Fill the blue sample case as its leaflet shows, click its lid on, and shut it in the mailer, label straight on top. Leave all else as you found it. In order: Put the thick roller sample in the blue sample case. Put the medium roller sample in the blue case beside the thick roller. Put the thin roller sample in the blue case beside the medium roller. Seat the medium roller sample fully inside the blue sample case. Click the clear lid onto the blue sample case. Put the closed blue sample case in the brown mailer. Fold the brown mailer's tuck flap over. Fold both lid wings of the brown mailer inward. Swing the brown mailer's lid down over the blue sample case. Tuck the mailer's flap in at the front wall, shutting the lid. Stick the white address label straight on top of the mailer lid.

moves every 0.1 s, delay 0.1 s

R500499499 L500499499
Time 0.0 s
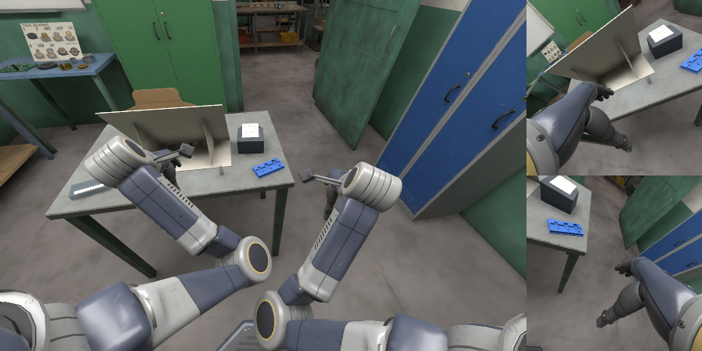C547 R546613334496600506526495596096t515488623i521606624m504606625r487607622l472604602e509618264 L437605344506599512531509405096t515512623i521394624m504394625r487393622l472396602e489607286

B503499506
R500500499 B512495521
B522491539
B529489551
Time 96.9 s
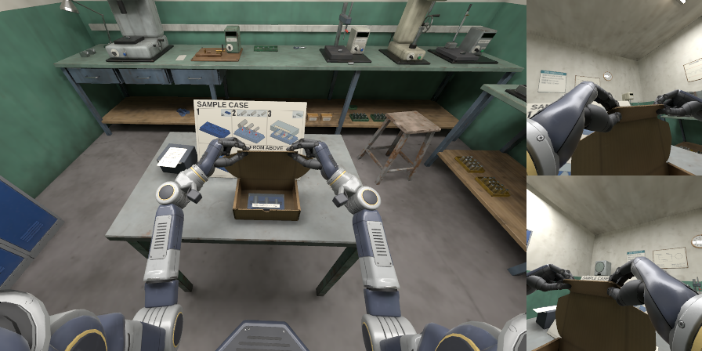C547 R521596365416526548502413549000t516544623i525556625m506555625r490542556l478541551e565634257 L485596366586526543498587451000t517457623i523446626m506447625r490458556l478458551e442634262

R501523524510500499500i493476488 L500523525510500500500
R501519519504500500500t503532483i495483492m499482490 L500520521505500500500t503470484i497516492m498519489r500499500
R502509505499500500500t502512496i498495498m500492497 L498510507499500500500t502489496i499505498m500508497r500501500
R503500492496499500500t501500500i500502501m500499500 L497500493495500500500t502500500i500498501m500501500
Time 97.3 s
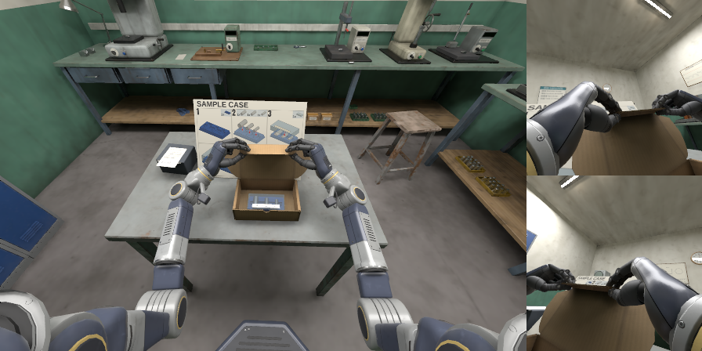C547 R521603373417519552502407537000t513543624i524553625m506558626r490542556l478541551e565632264 L485603374586519547499593464000t514459623i522448625m507444626r490457556l478458551e443632268

R504493485495499500500t502498499i501504500m499500499e505502488 L495494486494500501500t502501500i501496501m499500500r500501500
R505491484494499500500t502497499i501505500m499501499 L494491485494500501500t501502499i500495500m499499499
R511490486491499500500t501496499i500505499m499501498 L488491488491500500500t501503499i500496499m499499498
R517491488488500500500t500486500i500512500m500509499r500500503l500500503 L482492490488500500500t500513500i500488499m500490498r500501502l500502504
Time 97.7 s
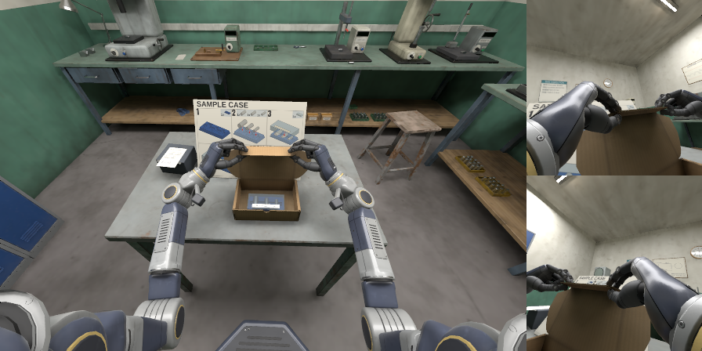C547 R524601368417523550502410544004t515540623i525558625m506561626r490542556l478541551e566633260 L482600369586523545499590456004t515461623i523443625m507440627r490458556l478458551e443634264

R521491490485500500500t500486501i499510501m500512499r500499504l500499503 L478492492486501501500i501489500m500489498r500502506l500501503
R521492492483499499500m500509500r500498507l501498506 L478492493484501502500t500510501i501491500r500501505l501502506e488499502
R519494496483499499500i499502500m500501500l500499504 L481494497482500502500i501497500m500498500l501500503
R515497500483500499500m500497500r500500503l500500503 L484496501482499502500r500500502l500500503
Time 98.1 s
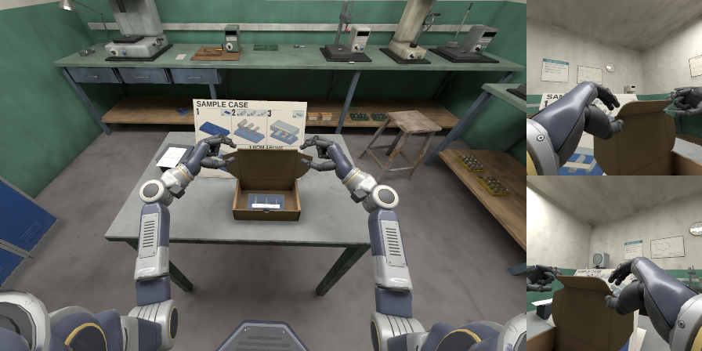C547 R533598364417534544501423563029t515527624i524568626m506572625r490541562l478540556e569633256 L473598366585534539497578437028t515473624i523432625m507430624r490460561l478460556e439634262

R512498503482501499500t500499500r500500502l500500502 L488498503483499502500r500500502l500500502
R511499505482501499500r500500502l501499502 L489499505483499503500r500500502
R510499505483501498500l501499502 L491499506482500503500r500500502
R509500505483501498500r500500502 L491499506482499503500r500500502l500500501
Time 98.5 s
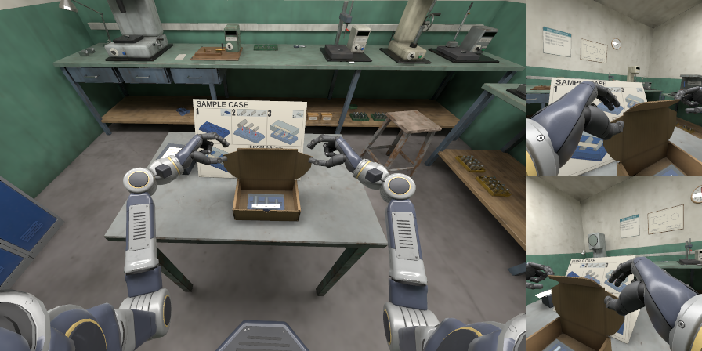C547 R538598366418546534501442581028t515526624i524568625m506569625r490541565l479539559e576630260 L468598368584547529496558419028t515475624i524432625m507431625r490460563l478460558e435632267

R509500505482501498500e522484516 L491500506483499503500r500500502
R509500506482501498500e523482517 L491500506483499503500
R510499506483501498500 L491500507483499503500l501501501
R509500506483501498500 L490500507483499503500
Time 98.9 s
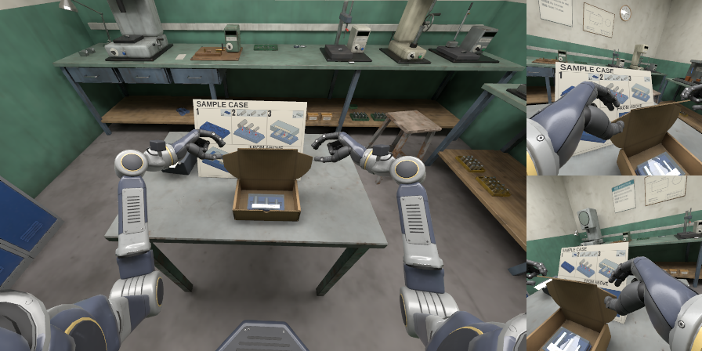C547 R542599368420556521501466594028t515525624i524568625m506569625r490541566l479539560e585623267 L464598370581556516495534406028t515475624i524432625m507431625r490460566l478460559e429627275

R508500506483501498500 L490500506483499503500
R509500506483501498500 L491500506483499503500
R509500506483501498500 L492500507483499503500
R509500506483501498500 L492500507483499503500
